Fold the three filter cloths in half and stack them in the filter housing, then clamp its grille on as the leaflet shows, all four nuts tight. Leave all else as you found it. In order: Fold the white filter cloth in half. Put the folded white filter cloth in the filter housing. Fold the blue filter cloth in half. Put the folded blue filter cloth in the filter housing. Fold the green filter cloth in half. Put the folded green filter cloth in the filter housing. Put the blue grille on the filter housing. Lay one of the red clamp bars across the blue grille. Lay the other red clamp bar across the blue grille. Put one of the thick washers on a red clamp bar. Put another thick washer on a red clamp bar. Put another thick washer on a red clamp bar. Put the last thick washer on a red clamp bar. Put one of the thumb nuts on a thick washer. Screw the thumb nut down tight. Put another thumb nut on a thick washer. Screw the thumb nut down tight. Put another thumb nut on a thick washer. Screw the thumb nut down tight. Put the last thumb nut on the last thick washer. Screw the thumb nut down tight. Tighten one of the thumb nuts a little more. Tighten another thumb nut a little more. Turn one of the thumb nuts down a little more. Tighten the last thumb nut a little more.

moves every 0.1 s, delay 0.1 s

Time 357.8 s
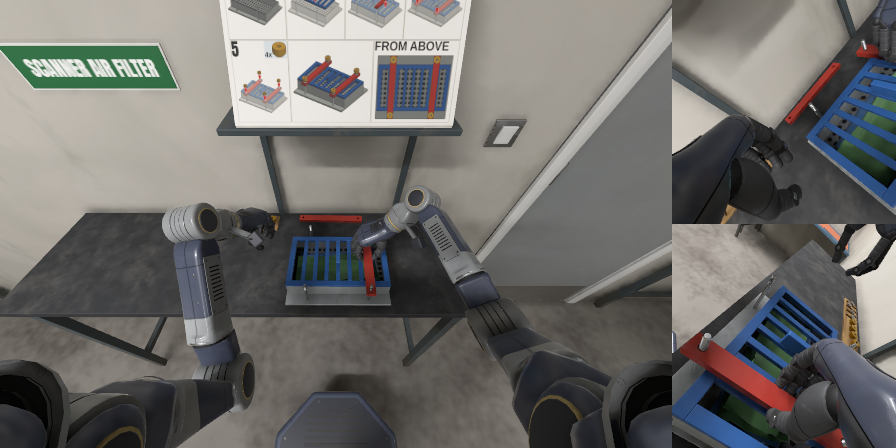C549 R521656352497600497400497494021t515527625i520563625m504563626r487563621l472559609e575621289 L450633349503600506466507406026t515473624i521433625m504432625r488432622l473430609e448636267 E500549

hold
hold
R500500499t500514496i501493498m500494498r500499500
Rt500506499i500497499m500498499
Rt500499500i500501500m500501500r500501500
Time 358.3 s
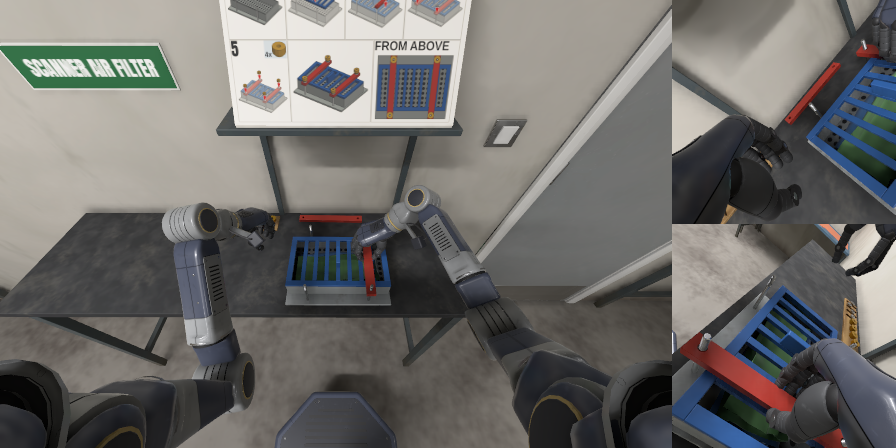C549 R521656352498600497400497495021t515527625i521564625m503563626r487563621l472559609e575621289 L450633348503600506466507406026t515473624i521433625m504432625r488432622l473430609e448636267 E500549

Rt500498500i499502500m500502500r500502500l500502500
Rt500497500i500503500m500503500r500503500l500504500
Rt500496500i500504500m500504500r500504500l500505500
Rt500494499i500507500m500509499r500507500l499513500
Rt500497499i500505500m501509499l500510500
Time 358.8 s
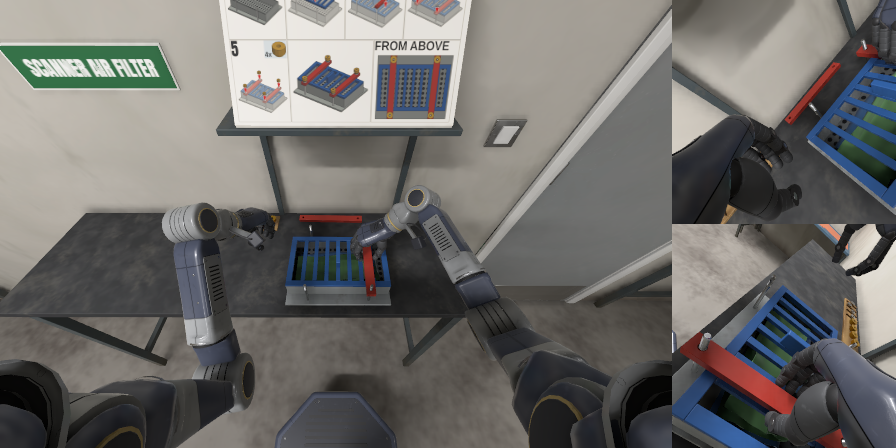C549 R521656351498600497400497494032t515522625i520569625m503569626r487568621l472567609e575621288 L450633348503600506466507406026t515473624i521433625m504432625r488432622l473430609e448636267 E500549

Rm501505500r500504501l501508500
Rt500501500i501501500m500500501l501503500
Rm500498500
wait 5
R500499499
R500491499
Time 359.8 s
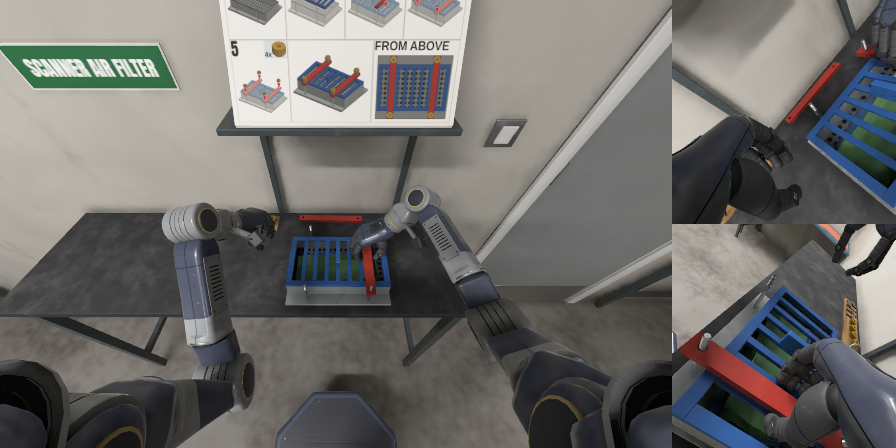C549 R521656351497600497400497494036t515521624i521572625m504572625r487572622l473575609e575621288 L450633348503600506466507406026t515473624i521433625m504432625r488432622l473430609e448636267 E500549

R500481498
R500476498
R500475499
R500481501500505500500
R501490501500511500500
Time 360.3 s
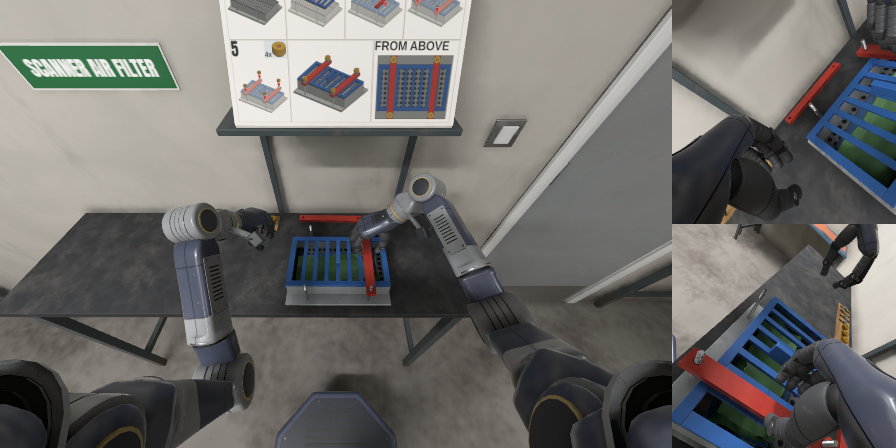C549 R521645352497600497400497497036t515521624i521572625m504572625r487572622l473575609e576618291 L450633348503600506466507406026t515473624i521433625m504432625r488432622l473430609e448636267 E500549

R502496501500515500500
R502496502500516500500
R502496502500516500500
R502496502500516500500
R502496502500516500500
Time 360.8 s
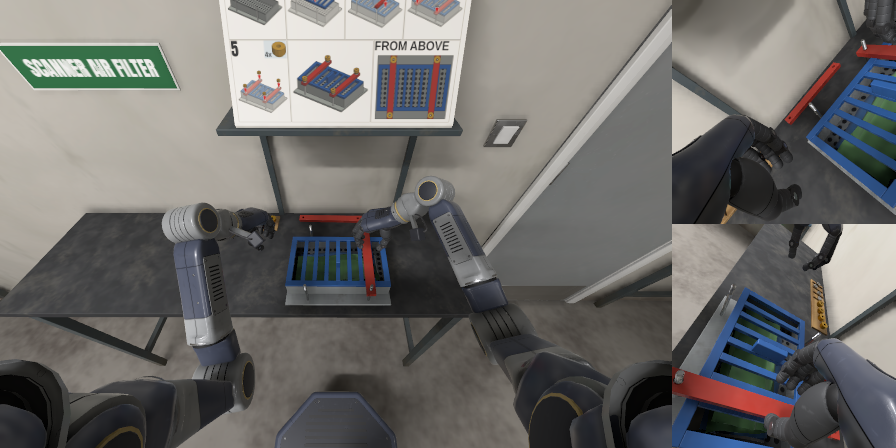C549 R523643353497600497403497524036t515521624i521572625m504572625r487572622l473575609e576622286 L450633348503600506466507406026t515473624i521433625m504432625r488432622l473430609e448636267 E500549

R502496502501515500500
R502496502501515500500
R502496502500516500500
R502496502500516500500e501503494
R502496502500515500500
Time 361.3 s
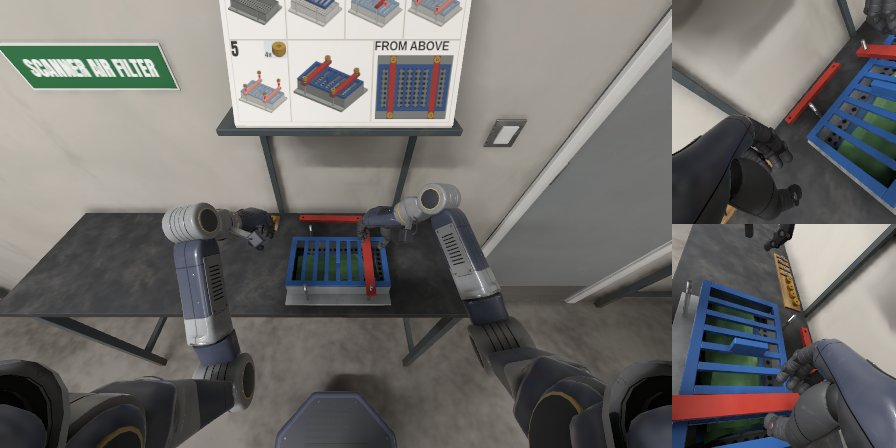C549 R524641355496600499414497551036t515521624i521572625m504572625r487572622l473575609e576625282 L450633348503600506466507406026t515473624i521433625m504432625r488432622l473430609e448636267 E500549

R502496502500515500500
R502496502500515500500
R501497501500510500500
hold
hold
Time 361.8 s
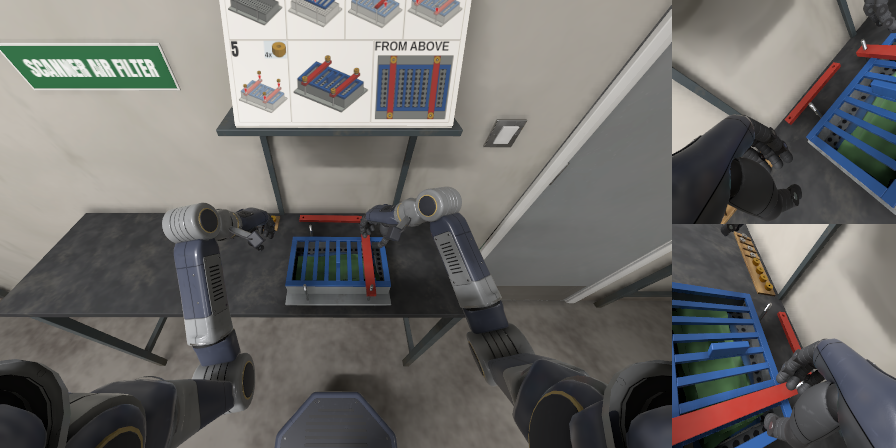C549 R525640356495600499429497570036t515521624i521572625m504572625r487572622l473575609e575627279 L450633349503600506466507406026t515473624i521433625m504432625r488432622l473430609e448636267 E500549

hold
B503506500
B508517500
B515531500
B520542500
B524549500
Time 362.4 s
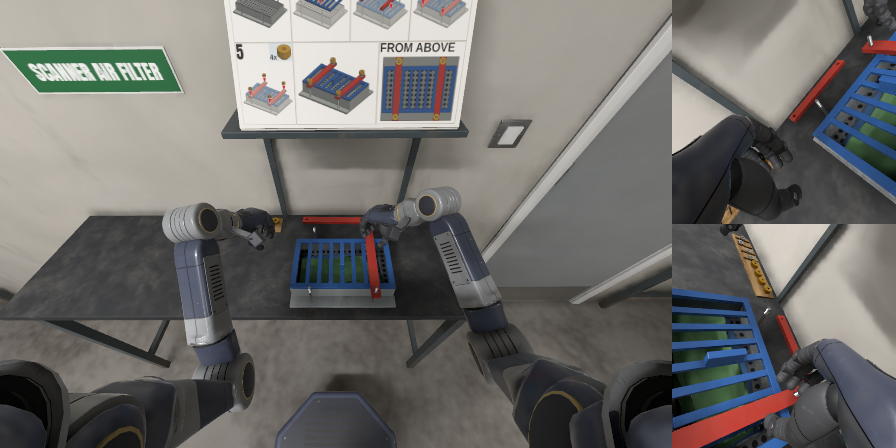C549 R523640357495600500428496570036t515521624i521572625m504572625r487572622l473575609e569627282 L448633349502600507466507406026t515473624i521433625m504432625r488432622l473430609e442636270 E500549

B524551500
B523548500
B519541500
B514530500
B508516500
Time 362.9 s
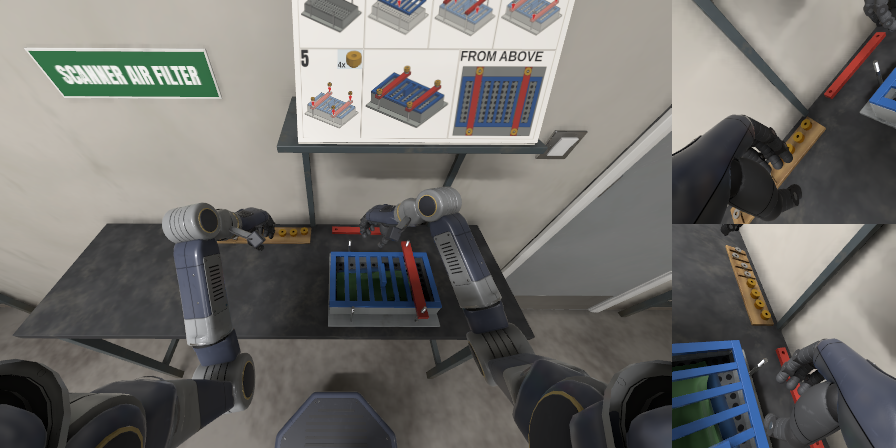C550 R525640356496600499428497570036t515521624i521572625m504572625r487572622l473575609e577627278 L450633348503600506466507406026t515473624i521433625m504432625r488432622l473430609e449636266 E500549

hold
hold
hold
R499500499
hold
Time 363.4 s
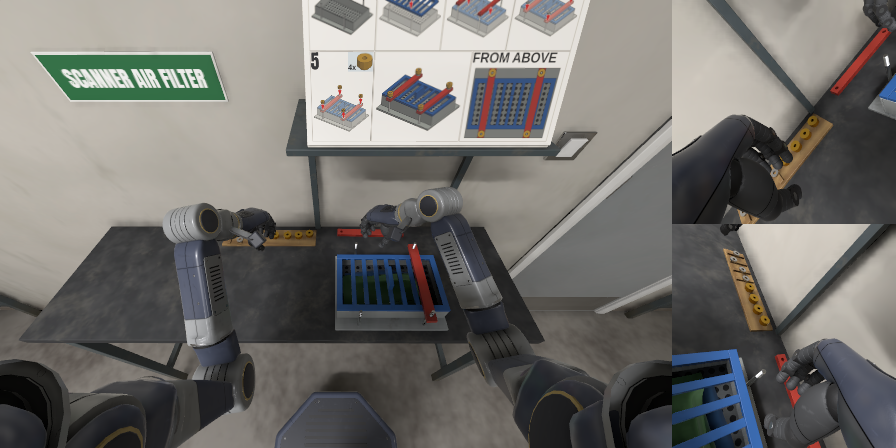C549 R524640356495600500428497570036t515521624i521572625m504572625r487572622l473575609e574627279 L449633348502600506466507406026t515473624i521433625m504432625r488432622l473430609e446636267 E500549

hold
hold
hold
hold
hold
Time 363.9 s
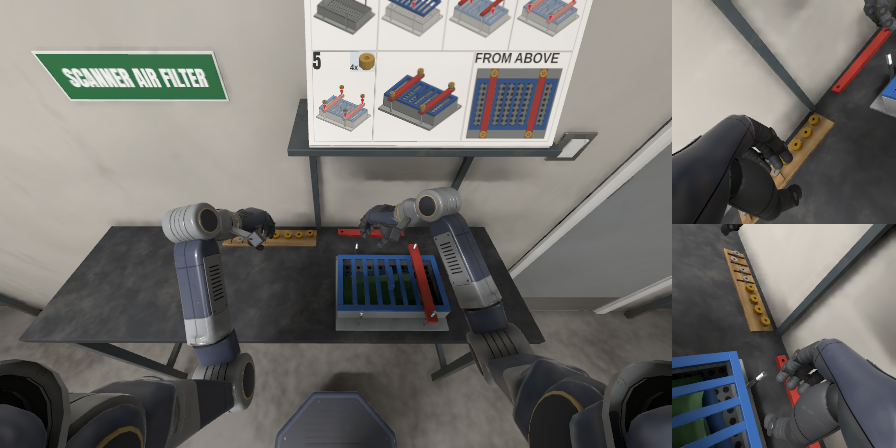C549 R525640356495600500428497570036t515521624i521572625m504572625r487572622l473575609e575627279 L450633348503600506466507406026t515473624i521433625m504432625r488432622l473430609e448636267 E500549

R501502508500506500500
R502504517500513500500
R502504520501516501500
R502504519501515501500
R503505519501515501500
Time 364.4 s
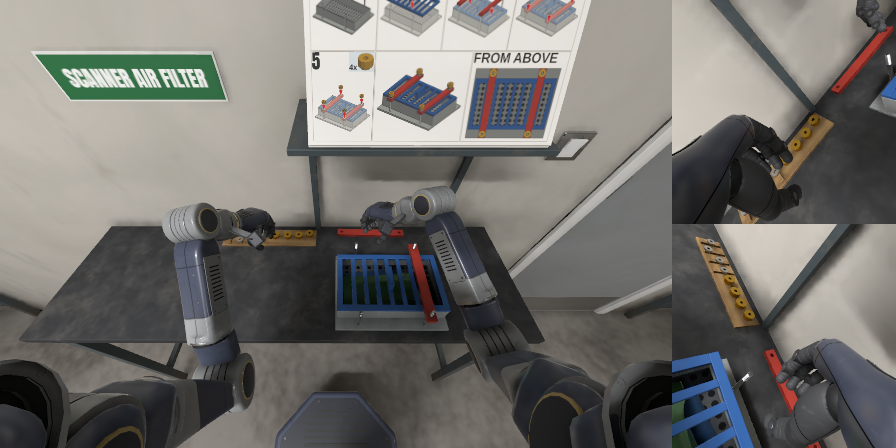C549 R525641362495600500440497580036t515521624i521573625m504572625r487572622l473575609e574627280 L450633348503600506466507406026t515473624i521433625m504432625r488432622l473430609e448636267 E500549

R503505519501516500500
R503504519501515500500
R503504519501515501500
R503505519501515501500
R503506519501515500500
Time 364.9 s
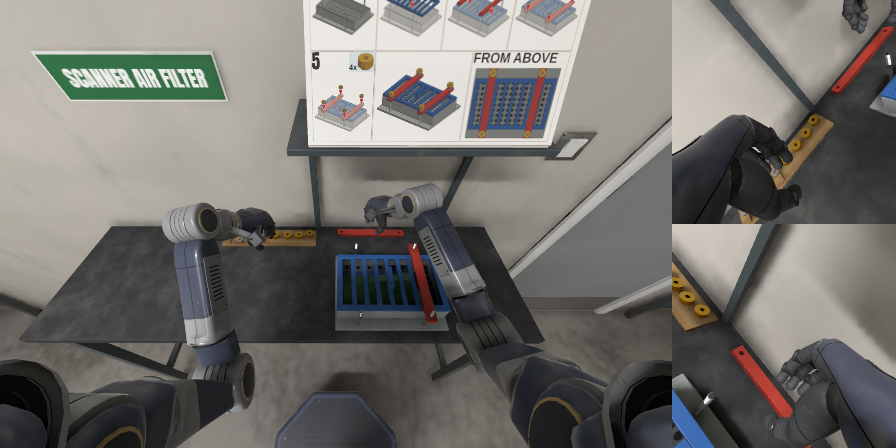C549 R527645375493600503468495595036t515521624i521573625m504572625r487572622l473575609e570625285 L450633348503600506466507406026t515473624i521433625m504432625r488432622l473430609e448636267 E500549

R502513516501513500500
R502522512500511500500
R502526511500510500500
R502526511501510500500
R502526511501510500500
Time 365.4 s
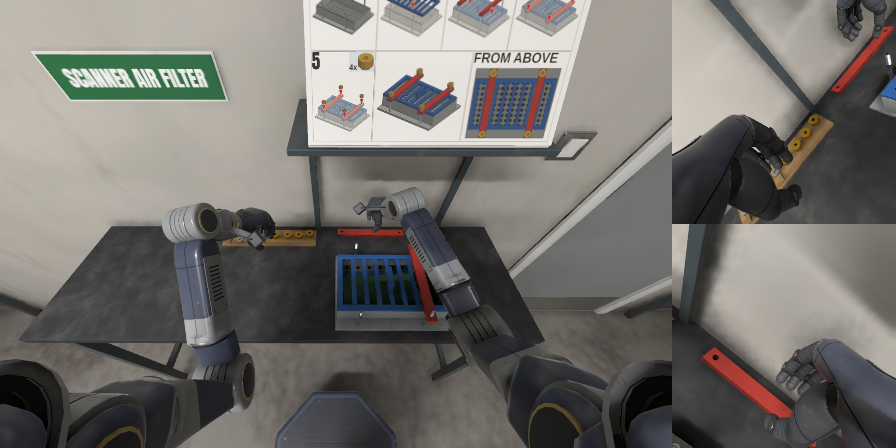C549 R528653383494600504488495599036t515521624i521573625m504572625r487572622l473575609e567625286 L450633348503600506466507406026t515473624i521433625m504432625r488432622l473430609e448636267 E500549

R502524510501509500500
R501514506
R500504501500502500500
R500499499
hold
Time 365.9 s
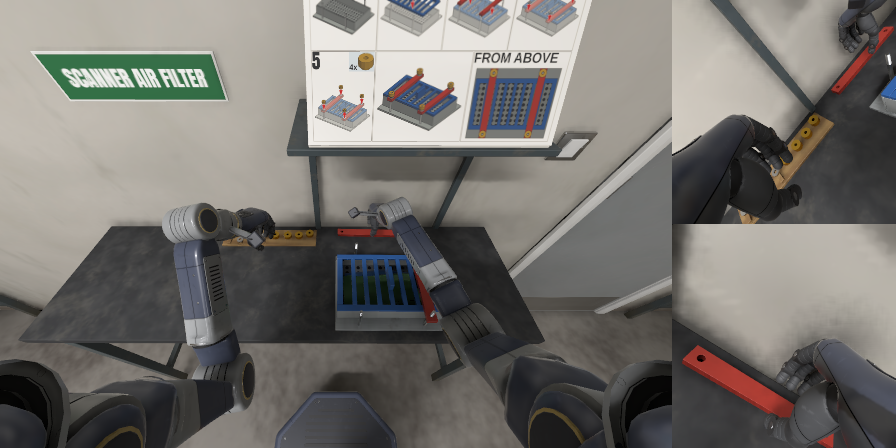C549 R529663387494600505501495600036t515521624i521573625m504572625r487572622l473575609e564625287 L450633348503600506466507406026t515473624i521433625m504432625r488432622l473430609e448636267 E500549

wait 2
R500500499
R500503500
R500504501
R500504501
R500505501
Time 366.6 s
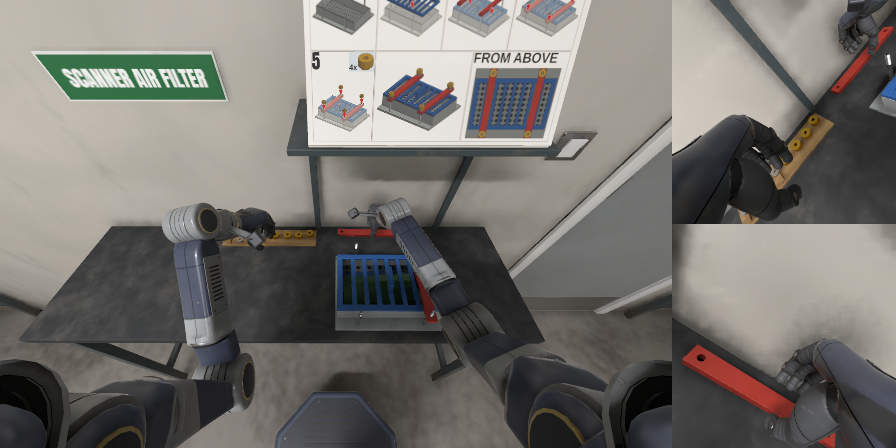C549 R529664388495600505501495600035t515521624i521573625m504571625r487572622l473575609e564625287 L450633348503600506466507406026t515473624i521433625m504432625r488432622l473430609e448636267 E500549

R500506502499500499500m500502500
R500506502m500503501
R500500500500500500500
Rm500505501
hold
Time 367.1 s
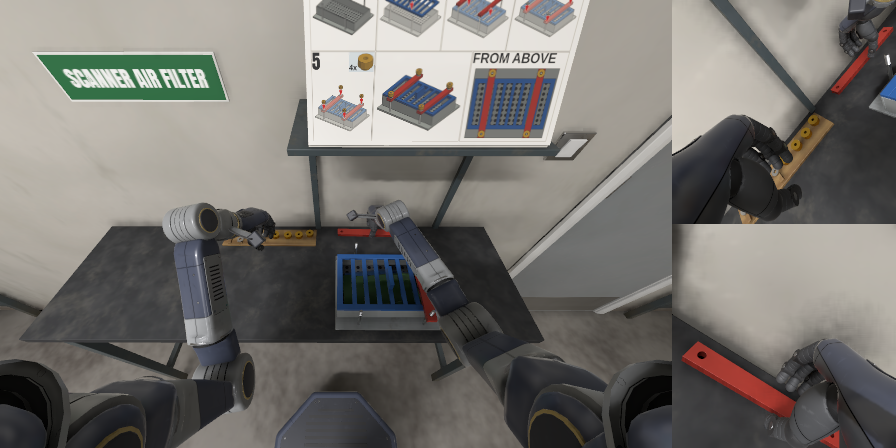C549 R529666388495600506501494600035t515521624i521573625m504571626r487572622l473575609e563625288 L450633349503600506466507406026t515473624i521433625m504432625r488432622l473430609e448636267 E500549

R501498500m500504500
hold
Rm499504500
Rt500499500i500501500m499506500r500502500l500502500
R501498500499500500500t500490500i500510500m499515499r500510500l500509500
R501499498t500482500i500518500m500525499r501514500l500514500
R501499497499500501500t500476500i500524500m500535497r500521500l500518497
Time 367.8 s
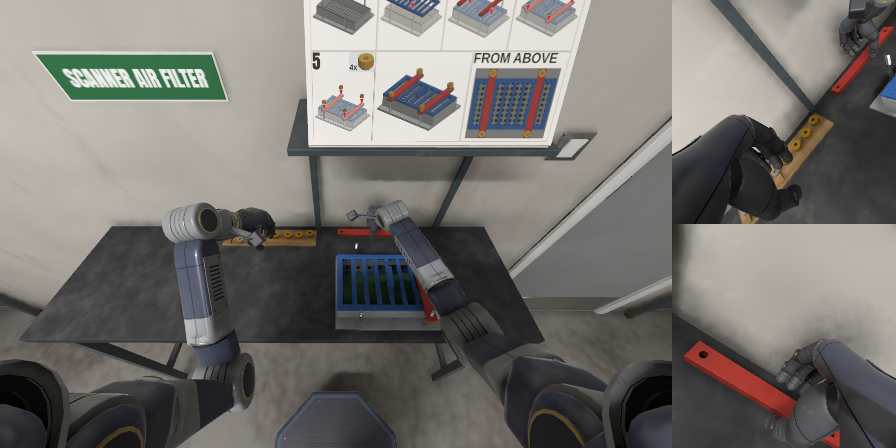C549 R529666387495600504501496600041t515519624i521575625m504574625r487576622l472578609e563625287 L450633349503600506466507406026t515473624i521433625m504432625r488432622l473430609e448636267 E500549

R502497498m500533496r500517499l500513496
R502496499m500528494r500512499l500508497
R502495500500499500500m500522494
R501495501r500502500l500502499
R501496502m500513496l500502499
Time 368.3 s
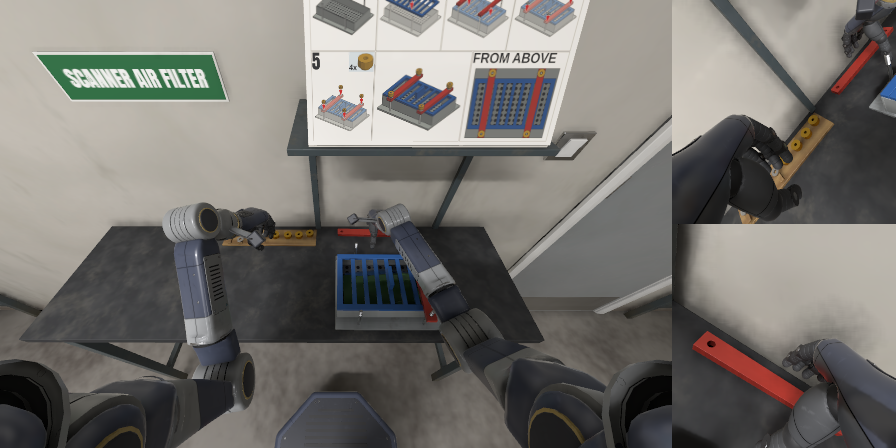C549 R529668384495600502500498600092t515494624i521599625m504605624r488600621l472598606e564627285 L450633349503600506466507406026t515473624i521433625m504432625r488432622l473430609e448636268 E500549

R501496502m500511497
R501497501m500510497
Rm500508498
R500498501m500507498
R500498500m499505499
R500499499m499504499
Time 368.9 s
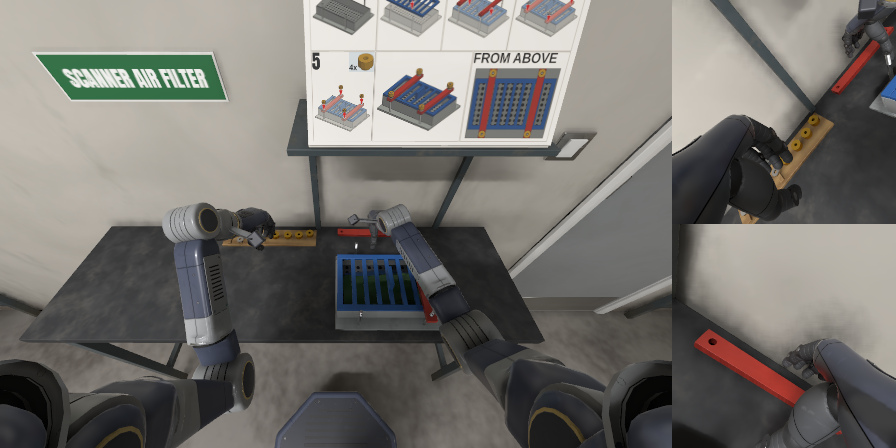C549 R529668383495600502500498600093t515495624i521599625m504606624r487600621l472600605e564627284 L450633349503600506466507406026t515473624i521433625m504432625r488432622l473430609e448636267 E500549

Rm500502500
R501500499m500501500
R501501498m500499501
Rm500498501
R500500498m500495501
R500500498m500494501
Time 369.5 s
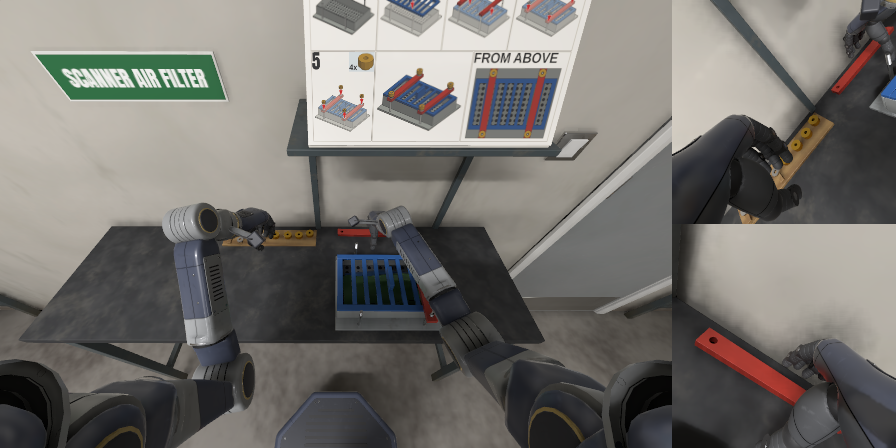C549 R529669383495600503500497600093t515495624i521599625m504606624r487600621l472600605e564628283 L450633348503600506466507406026t515473624i521433625m504432625r488432622l473430609e448636267 E500549

hold
hold
Rm500499500
R500501499
R500503499
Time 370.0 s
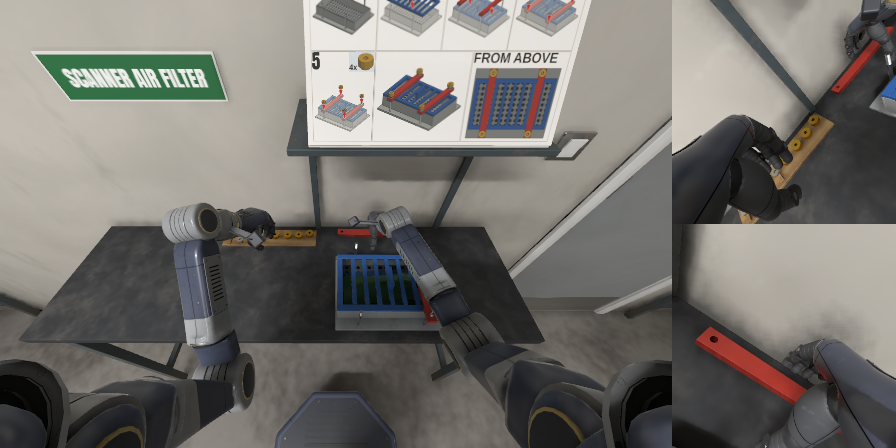C549 R529669383495600503500497600090t515495624i521599625m504600625r487600621l472600605e564628283 L450633348503600506466507406026t515473624i521433625m504432625r488432622l473430609e448636267 E500549

R500505498500501500500
R500505498
R500505499
R500504499
hold
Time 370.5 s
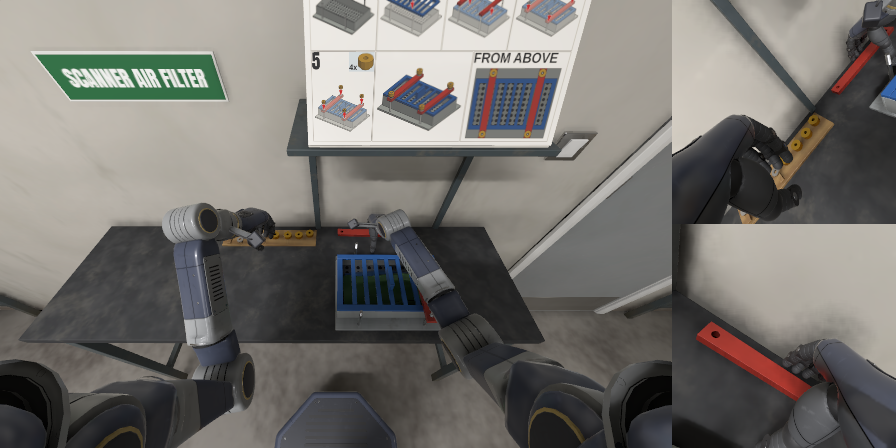C549 R529672383495600503501497600090t515495624i521599625m504600625r487600621l472600605e563628283 L450633348503600506466507406026t515473624i521433625m504432625r488432622l473430609e448636267 E500549

hold
Ri500499500m500499500r500498500
Rt500505500i500495500m500495500r500494500l500497501
hold
Rt500504500i500496500m500495500r500494500l500499501
Rt500504500i500495500m500495500r500494500l500497502
Rt500504500i500495500m500495500r500494500l500490504
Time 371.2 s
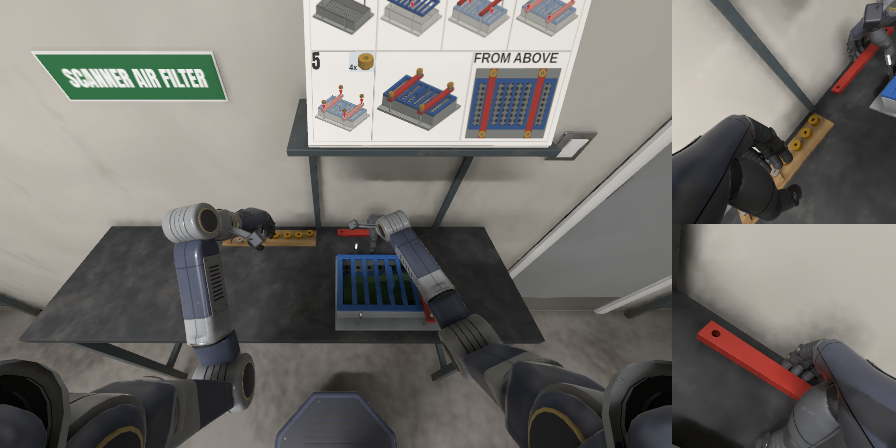C549 R529672382495600503501497600080t515499625i521594625m504595625r488594621l472598606e563628282 L450633348503600506466507406026t515473624i521433625m504432625r488432622l473430609e448636267 E500549

Rt500504500i500495500m500495500r500500501l500499501
Rt500504500i500495500m500495500r500502500l500497501
Rt500504500i500495500m500495500r500502500l501493501
Rt500504500i500495500m500495500
Rt500504500i499500500m500495500l500493500
